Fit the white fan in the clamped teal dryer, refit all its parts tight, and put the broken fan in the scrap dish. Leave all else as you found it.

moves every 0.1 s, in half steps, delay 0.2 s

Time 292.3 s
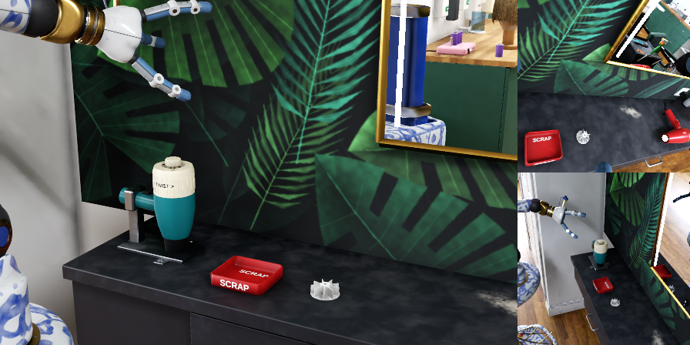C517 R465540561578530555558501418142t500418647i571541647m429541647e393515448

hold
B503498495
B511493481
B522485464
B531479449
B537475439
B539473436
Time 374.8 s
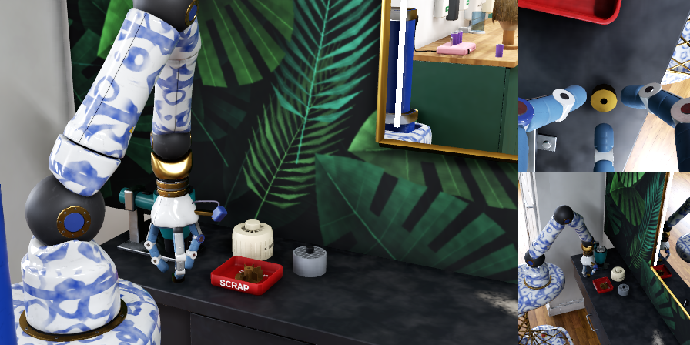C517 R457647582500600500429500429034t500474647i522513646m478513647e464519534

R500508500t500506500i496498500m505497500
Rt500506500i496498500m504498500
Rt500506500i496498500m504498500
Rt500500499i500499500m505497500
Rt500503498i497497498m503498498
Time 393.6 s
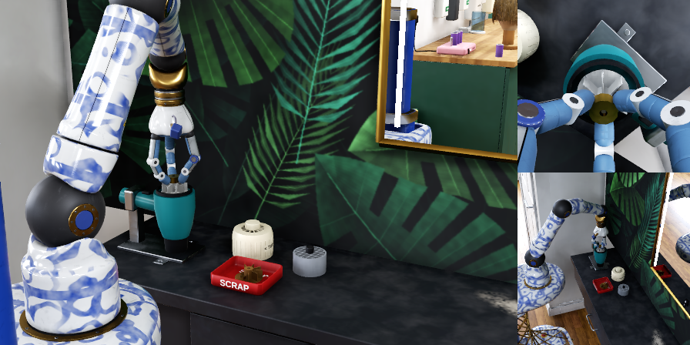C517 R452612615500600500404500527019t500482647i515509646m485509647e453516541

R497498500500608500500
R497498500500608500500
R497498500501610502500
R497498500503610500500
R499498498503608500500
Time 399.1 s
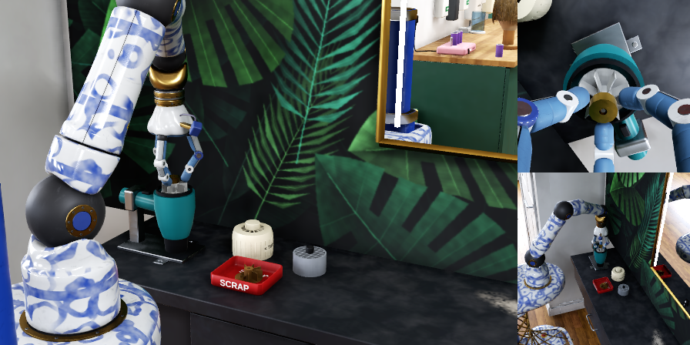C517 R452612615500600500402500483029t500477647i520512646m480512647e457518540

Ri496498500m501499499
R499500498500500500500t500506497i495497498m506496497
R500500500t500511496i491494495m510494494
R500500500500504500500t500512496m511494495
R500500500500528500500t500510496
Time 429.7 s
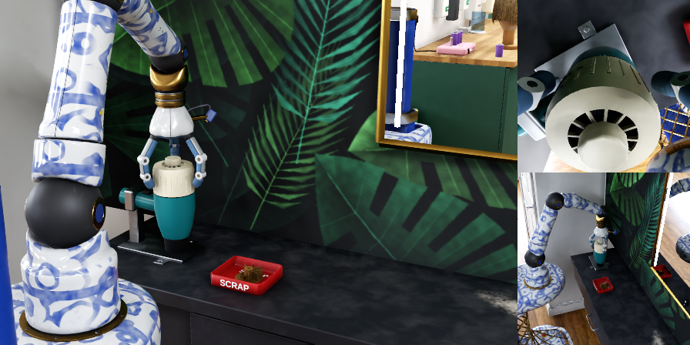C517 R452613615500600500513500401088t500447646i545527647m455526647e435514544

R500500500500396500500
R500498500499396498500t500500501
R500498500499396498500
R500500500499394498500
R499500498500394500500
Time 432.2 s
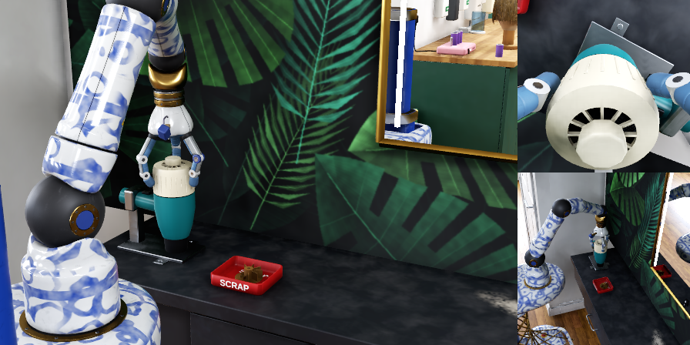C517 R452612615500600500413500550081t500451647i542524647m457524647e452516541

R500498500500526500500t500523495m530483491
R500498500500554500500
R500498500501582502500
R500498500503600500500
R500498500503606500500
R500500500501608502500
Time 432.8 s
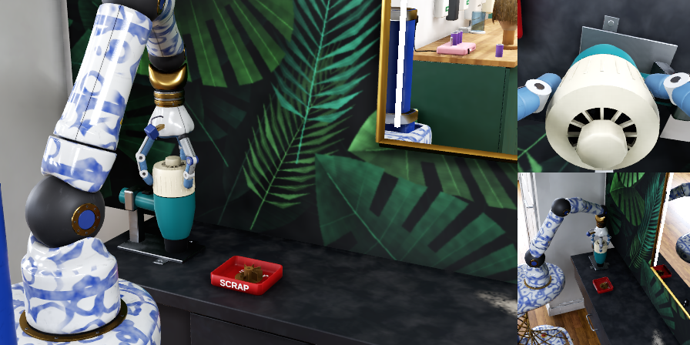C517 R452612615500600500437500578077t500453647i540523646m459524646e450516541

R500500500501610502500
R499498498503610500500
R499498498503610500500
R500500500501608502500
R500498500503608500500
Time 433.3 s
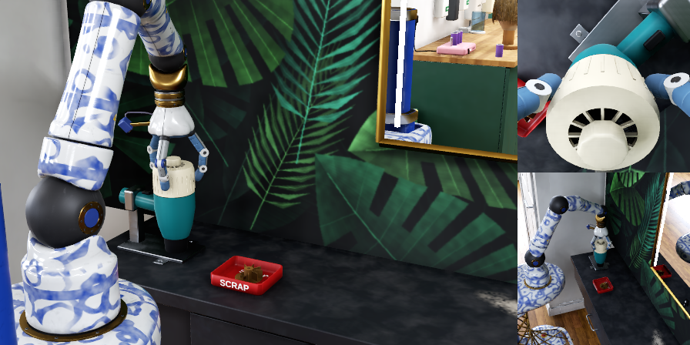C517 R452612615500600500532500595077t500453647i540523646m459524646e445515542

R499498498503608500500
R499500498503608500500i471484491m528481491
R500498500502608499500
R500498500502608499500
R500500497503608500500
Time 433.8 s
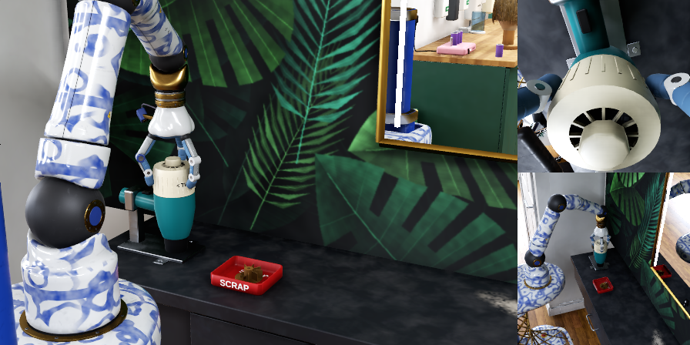C517 R452612615500600500597501523077t500453646i540523647m459525646e441514543

R500500497503608500500e493498498
R499500498502606499500
R499500498502596499500
R499500498502582499500
R499498498502564499500
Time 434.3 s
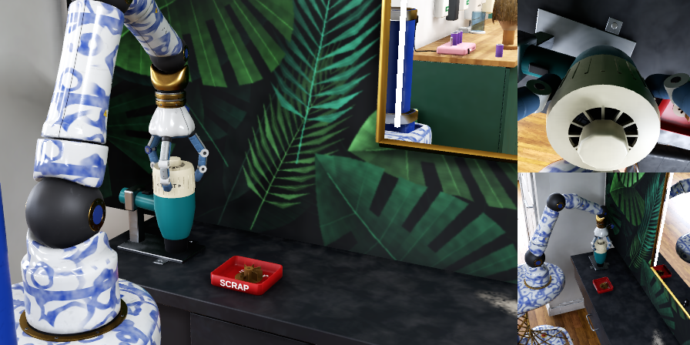C517 R452613615499600500572500431077t500453647i540523647m459524646e438514543

R502498499502552499500i470486491
R502500499502542499500
R502500499500538500500i467491491m523478492
R503498500500534500500i464494490m520474492
R504498499500530500500i462498490m517471492
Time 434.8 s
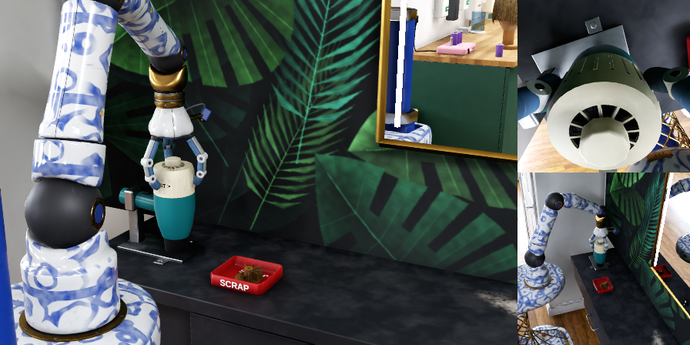C517 R452613615500600500524500403077t500453647i545518646m464528646e436514543

R503498497500522497500i460501490m517468491
Ri459503490m516467491
R500498497i461506491m516465491
Ri461508491m516463491
R500498497500508500500t500517497i470505494m515472494
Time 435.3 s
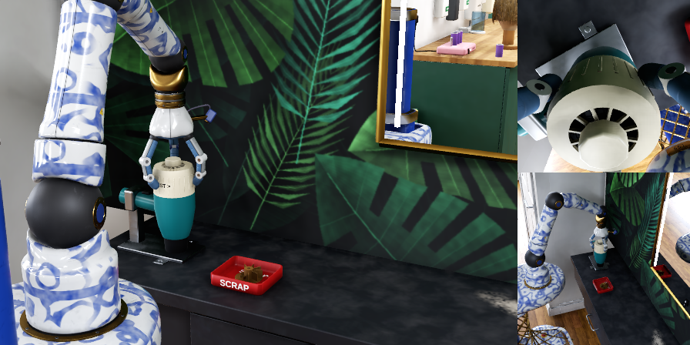C517 R452613615500600500508500400077t500453646i544513646m465531646e435514544

R497498497500506500500t500506499i491500499m506493499
R497498497499502498500t500499500i501500500m501501500
Rt500499500i502501500m500501500
Rt500499500m499501500
Rt500499500i501502500m498501500
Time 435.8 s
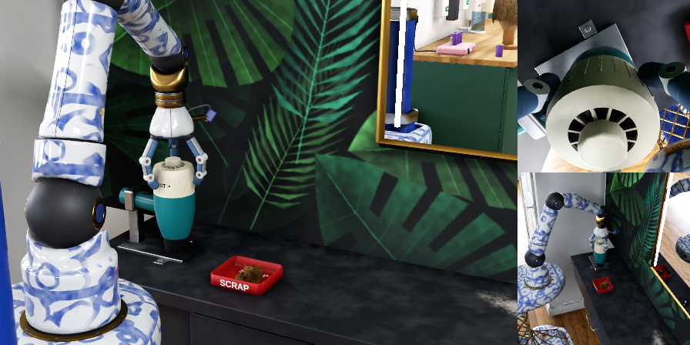C517 R452613615500600500510500400079t500452646i545513646m464532646e435514544

Rt500495500i504506500m494501500
R500494500t500492500i505511500m490499501
R500488500i503512501m491497501
R500482500t500498500i500509501m493496501
R500476500i498505500
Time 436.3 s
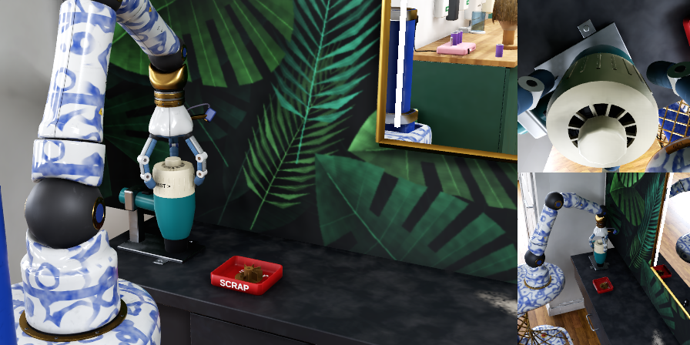C517 R452612615500600500508500400093t500444647i550521646m457532646e435514543

R502470499m498498500
R502466499
R500462500
R499458498503500500500
R498450491516500497500
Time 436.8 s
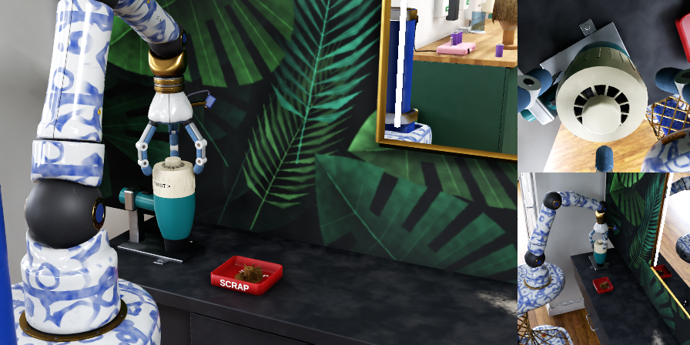C517 R452604615500600500508500400096t500444647i549528647m452529647e434513541

R497442484529500494500
R494442474535500492500
R492446465536500491500
R491452461535500492500
R490458456535500492500
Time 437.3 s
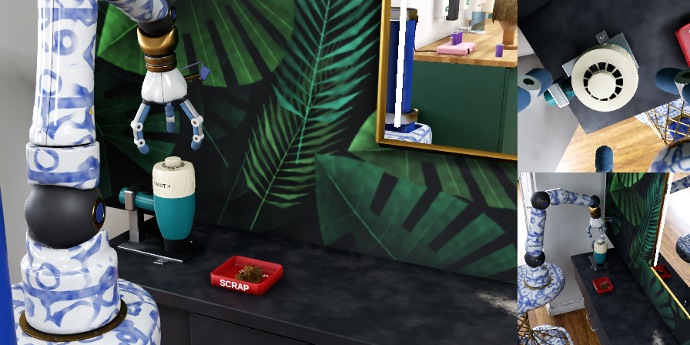C517 R451590612505598521509521403096t500444647i549528646m452528647e432508525

R491466461535500492500
R491470464538500493500
R493478472536500494500e472516409
R494486479532500492500e469516430
R497494490519500495500e480510460
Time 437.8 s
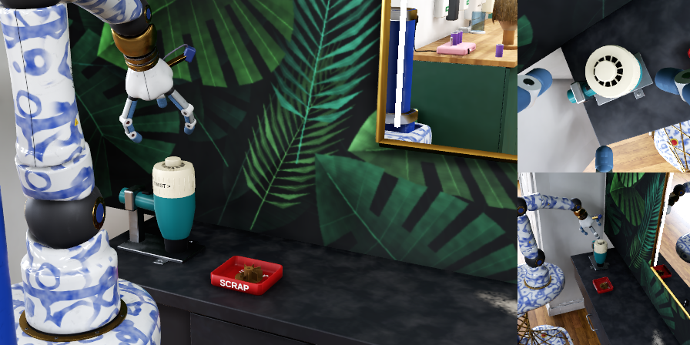C517 R449580602511584553511552415096t500444647i549528646m452528647e427507494

hold
R501502502500500500500
hold
hold
hold
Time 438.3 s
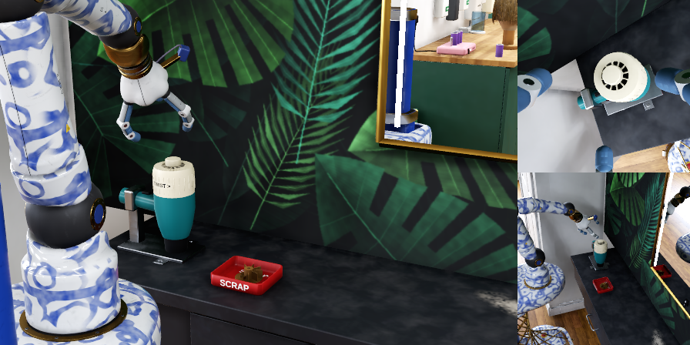C517 R449579601514577563513561422096t500444647i549528646m452528647e423509484

hold
hold
hold
hold
hold
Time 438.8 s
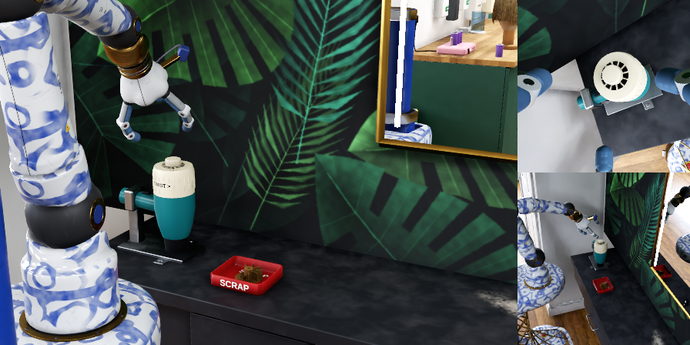C517 R449579601514577563513561422096t500444647i549528646m452528647e423509485

hold
hold
hold
hold
hold
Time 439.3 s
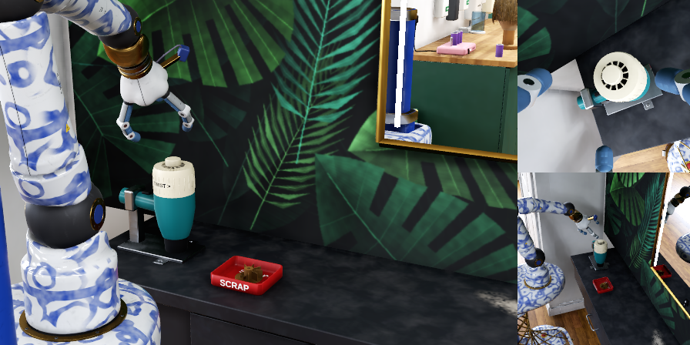C517 R449579601514577563513561422096t500444647i549528646m452528647e423509485

done
